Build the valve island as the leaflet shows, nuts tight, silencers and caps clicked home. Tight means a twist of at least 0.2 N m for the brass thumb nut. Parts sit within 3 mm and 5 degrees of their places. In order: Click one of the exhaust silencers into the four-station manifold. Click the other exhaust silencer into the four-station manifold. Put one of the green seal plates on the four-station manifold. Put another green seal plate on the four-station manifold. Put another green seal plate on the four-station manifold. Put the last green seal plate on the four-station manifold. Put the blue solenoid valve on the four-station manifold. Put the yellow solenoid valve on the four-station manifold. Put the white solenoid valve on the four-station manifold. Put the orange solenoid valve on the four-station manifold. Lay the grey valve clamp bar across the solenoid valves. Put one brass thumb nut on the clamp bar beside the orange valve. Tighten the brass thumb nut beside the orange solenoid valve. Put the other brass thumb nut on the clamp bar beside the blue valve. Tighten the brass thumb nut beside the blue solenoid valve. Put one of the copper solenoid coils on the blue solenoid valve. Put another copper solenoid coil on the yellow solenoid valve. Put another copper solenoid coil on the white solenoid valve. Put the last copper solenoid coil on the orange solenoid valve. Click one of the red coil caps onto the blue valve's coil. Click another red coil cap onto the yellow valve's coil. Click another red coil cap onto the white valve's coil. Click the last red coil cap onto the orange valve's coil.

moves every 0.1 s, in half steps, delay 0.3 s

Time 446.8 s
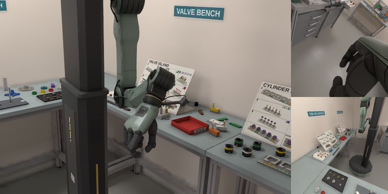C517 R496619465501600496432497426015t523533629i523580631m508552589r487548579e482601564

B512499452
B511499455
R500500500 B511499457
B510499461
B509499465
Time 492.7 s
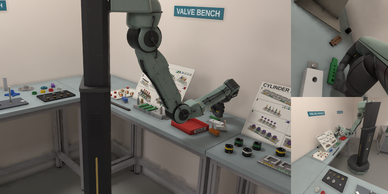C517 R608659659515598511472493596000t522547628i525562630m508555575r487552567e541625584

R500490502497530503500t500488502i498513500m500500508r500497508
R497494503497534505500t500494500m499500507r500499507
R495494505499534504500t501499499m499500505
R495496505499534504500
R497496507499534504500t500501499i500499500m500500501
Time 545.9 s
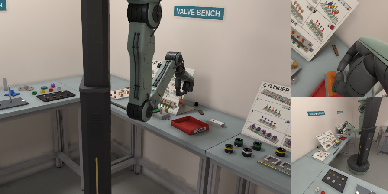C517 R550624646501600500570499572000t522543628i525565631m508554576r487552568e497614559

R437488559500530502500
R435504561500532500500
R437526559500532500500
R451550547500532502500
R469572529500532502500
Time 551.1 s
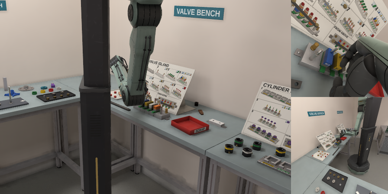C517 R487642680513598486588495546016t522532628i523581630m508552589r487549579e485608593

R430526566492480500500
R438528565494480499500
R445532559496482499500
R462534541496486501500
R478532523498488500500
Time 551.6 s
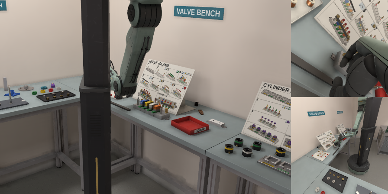C517 R467649697518596480578498563016t522532628i523581630m508552589r487549579e474598609

R492522510
hold
hold
hold
R494518510
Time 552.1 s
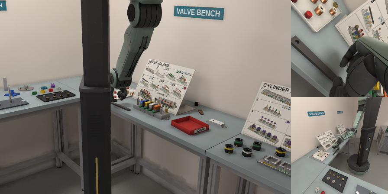C517 R461656703521596479572499569016t522532628i523581630m508552589r487549579e469593614

R489536517
R490542512498500502500
R495538505
R498522502
hold
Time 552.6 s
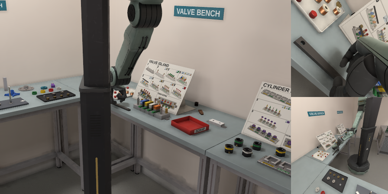C517 R459662705520596479572500569016t522532628i523581630m508552589r487549579e468590618

R500504498500500500500i500501501
hold
hold
Rt500501500i500500501
Rt500505500i500497501
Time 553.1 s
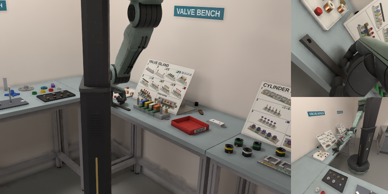C517 R459665705520596479572500569015t522532628i523580629m508552589r487549579e467589619

hold
Ri500496501
Rt500502500i500496501
Ri500496501
R500504498t500502500i500496501
Rt500497500i500496501
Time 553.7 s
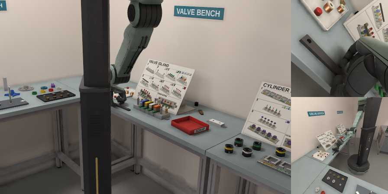C517 R459665706520596479572500569009t522536628i523577630m508552589r487549579e467589619

Ri500496501
Rt500499500i500501501
Rt500504499i500499499m500500499r500500499
Rt501507498i501496498m500500496r500500496
Rt501508497i501494498
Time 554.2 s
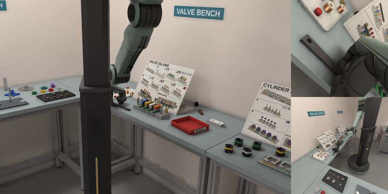C517 R459665706520596479572500569008t522535628i524571630m508552589r487549579e467589619

Rt501506498i501495499m500500496r500500496
Rt501506498m500500496r500500497
Ri501494498m500500496r500500497
Rt501506498m500500496r500501497
R500500498m500500496r500501497
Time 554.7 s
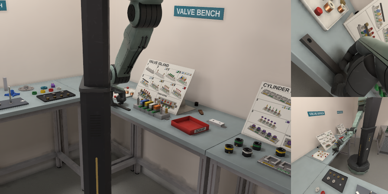C517 R459665705520596479572500569004t522538628i524571629m508552584r487549574e467589619

R502484498
R505466495t501507498m500501497r500501497
R514452481500502500500t500504499i500496499
R523448464m500501498r500501498
R535452452t500504498i501495498m500501499r499501499
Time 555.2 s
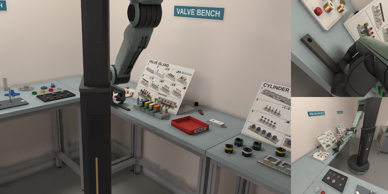C517 R459662705520596479572500569004t523539628i524571630m508552578r487550570e468591617

R543458444t500505497
R552462440500502498500t500506497i501494497r500501500
R563464439t501507497
R574466445t501508497i501492496
R582466456498502498500
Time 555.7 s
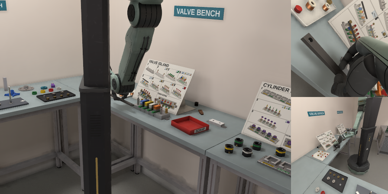C517 R467650694519596480573500569005t522539628i524571630m508554576r486551567e477602603

R589468466
R593470474500502498500
R592474480500502498500
R589478485500502498500
R575490488500502498500
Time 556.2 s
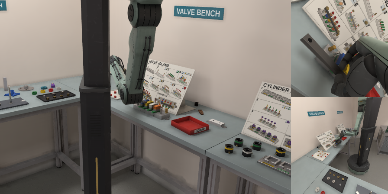C517 R489640681519596479573500568005t522539628i524571630m508554576r486552567e487609591

R551508491
R530516496
hold
R502502500
hold
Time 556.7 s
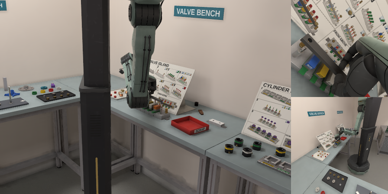C517 R508639677519596479574500567005t522539628i524571630m508554576r486552567e493610586

hold
R498508498500502492500
R498516498499502488500
R498512498500502492500
hold
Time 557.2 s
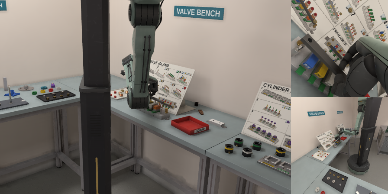C517 R509639677520596479575499567005t522539628i524571630m508554576r486552567e493610585

hold
hold
R500500500
R500502502498498500500
R500504502
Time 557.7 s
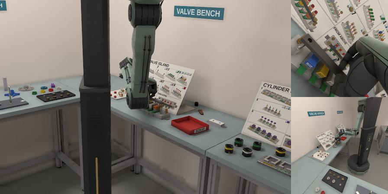C517 R509641677525594479575495566005t522539628i524571630m508554576r486552567e492611585

R502504502
R502502500
R500500498
R497500497
R495500497
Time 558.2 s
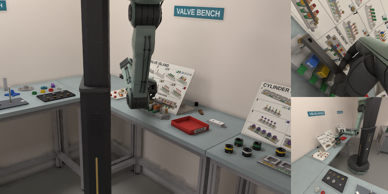C517 R509642677525594478575495566005t522539628i524571630m508554576r486552567e492610585

R498500500
R501502504
hold
R502500502
R502500500t501507498
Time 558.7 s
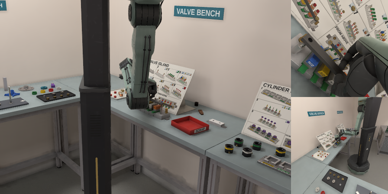C517 R509643677525594478575495566005t522539628i524571630m508554576r486552567e492611585

R500500498
hold
R500500498
hold
hold
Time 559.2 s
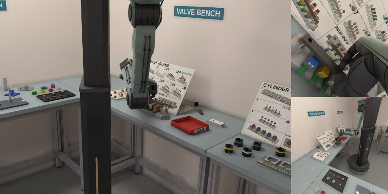C517 R509643677525594478575495566005t522538629i524571630m508554576r486552567e492611585

R500506500
R500512500
R500512500
R500508502
R500506500
R498506498
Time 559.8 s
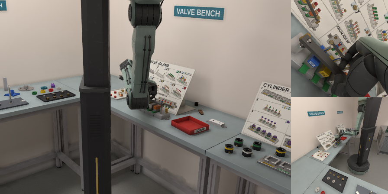C517 R509645677525594478575495566005t522539629i524571630m508554576r486552567e492611585

R498506498
R500506500
hold
hold
hold
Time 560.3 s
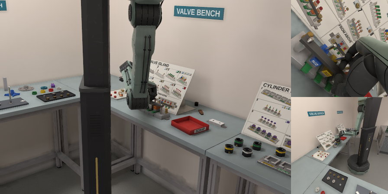C517 R509647677525594478575495566005t522539629i524571630m508554576r486552567e493611584

R500502500t500504499i501496498
Rt500501500i500499500
Rt500499500i500501500
R500500500
Rt500499499i500501499
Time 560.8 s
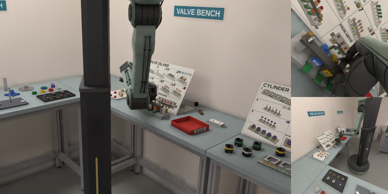C517 R509648677525594478575495566005t522538629i524571630m508554576r486552567e493611584

Rt500499500i500501500
Rt500495500i499506500m500500501r500500501
Ri499506500m500499506r500498505
Rt500497500m500498509r500499506
Rt500500499i500502500m500498509r500499506
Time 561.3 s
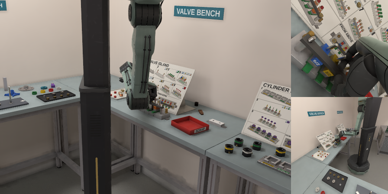C517 R509648677525594478575495566010t522535629i524574630m508554576r486552568e493611584

R500496498t501499499i500502500m500500507r500499506
R500480498t500496500i499505500r500498505
R501462496m500501502r500499504
R507446484m500500501r500499502
R513440466t500499500i500501500
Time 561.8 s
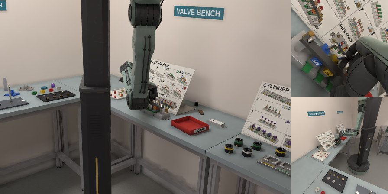C517 R509646677525594478575495566016t522531628i523581630m508552588r487549578e493611584

R520452442m500500501
R528472422
R531492416
R530506422
R520522442
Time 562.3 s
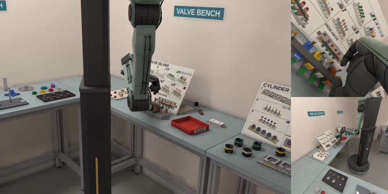C517 R513633665525595479575495566020t522529629i523584630m508552590r487548580e495612576

R511528467
R505520487
hold
hold
hold
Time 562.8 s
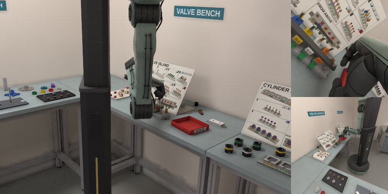C517 R518638652525594479575495566020t522529629i523584630m508552590r487548580e498614562

B500500501
B498500504
B495500509
B493500514
B491500519
B489500524
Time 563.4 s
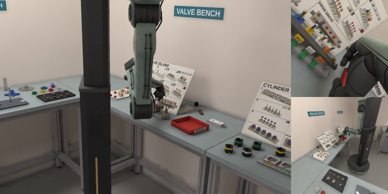C517 R516638652525594479574495567020t522529629i523584630m508552590r487548580e496614562

B487500528
R498500500 B485499532
B483499537
B481499540
B479499543
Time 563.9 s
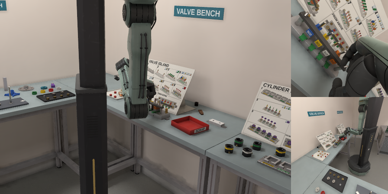C517 R500638655527594481567495574020t522529629i523584630m508552590r487548580e490614563

B478499547
B476499551
B474499554
B473498557
B472498560
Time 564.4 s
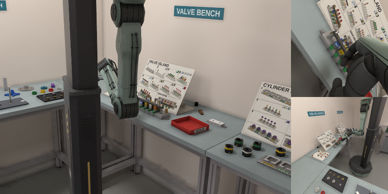C517 R471638655530594486553495585020t522529629i523584630m508552590r487548580e477614562

B471498561
B470498563
B469498565
B468498567
B467498568
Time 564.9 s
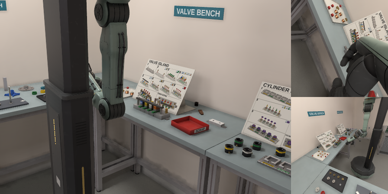C517 R433638647533594494532495595020t522529629i523584630m508552590r487548580e461614558

B467498569
R500500498 B467498570
B468497570
B468497570
B468498567
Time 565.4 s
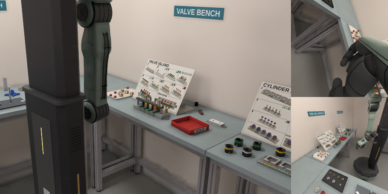C517 R394638627533594503506495600020t522529629i523584630m508552590r487548580e444614549

B468498566
B468498567
B469498565
B470498563
B471498561
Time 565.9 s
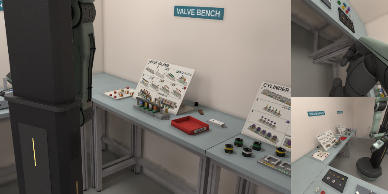C517 R361638598531594511479495598020t522529629i523584630m508552590r487548580e430614536

B472498559
B474498556
B475498552
B477498549
B478498545
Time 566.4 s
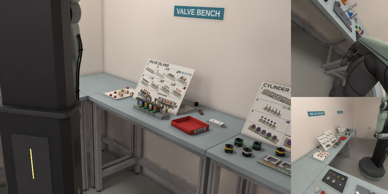C517 R339638566528594518457495590020t522529629i523584630m508552590r487548580e421614522

B480498542
R500500502 B482498538
B484499534
B486499530
B488499526
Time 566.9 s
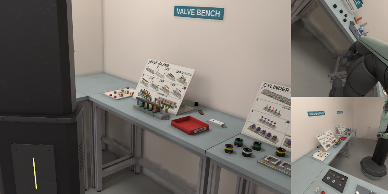C517 R329638540524594523442495581020t522529629i523584630m508552590r487548580e416614510

B490499522
B492499518
R500500502 B494499514
B496499509
hold
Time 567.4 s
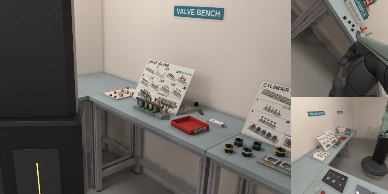C517 R325638525522594525435495575020t522529629i523584630m508552590r487548580e415614503

B503499502
B509499503
B514499505
R501500504 B519499507
B525499509
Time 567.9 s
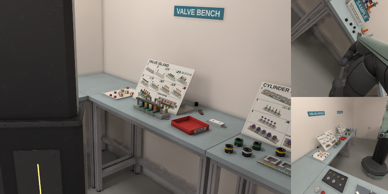C517 R324638525522594525434495575020t522529629i523584630m508552590r487548580e415614504

B530500511
B535500513
B540500513
B544501513
B548501514
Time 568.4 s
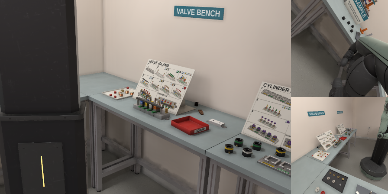C517 R323638539522594525434495575020t522529629i523584630m508552590r487548580e413614519

B552501512
B555502512
B558502512
B561502509
B562502508
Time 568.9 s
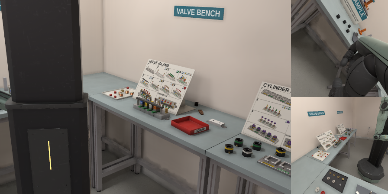C517 R319638564521594526432495573020t522529629i523584630m508552590r487548580e409614546

B563502508
B565502507
B565502505
B565502504
B564502503
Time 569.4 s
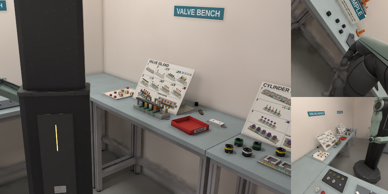C517 R312638595520594526430495571020t522529629i523584630m508552590r487548580e403614580

B563502503
B562501502
B559501502
B557501503
B554501503
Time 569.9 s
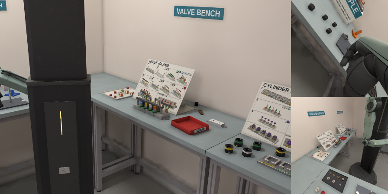C517 R305638628520594527428495569020t522529629i523584630m508552590r487548580e396614614

B550501502
B546501502
B542501502
B538501502
B533501501
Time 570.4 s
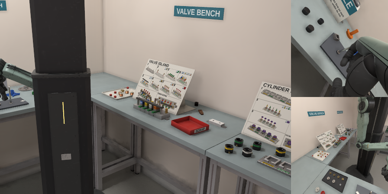C517 R298638655519594527427495568020t522529629i523584630m508552590r487548580e390614643

B528501500
B522501498
B517500498
B511500498
B505500499
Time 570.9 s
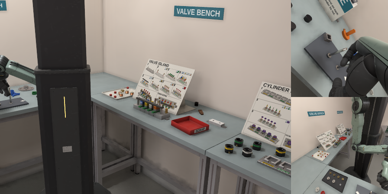C517 R294638670519594527426495567020t522529629i523584630m508552590r487548580e386614659

hold
hold
hold
hold
hold
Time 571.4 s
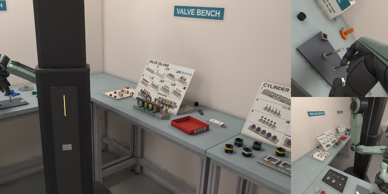C517 R294638674519594527427495568020t522529629i523584630m508552590r487548580e386614662

hold
R502500502500502500500
R511500520498508500500
R519500541498518500500
R530500561498526502500
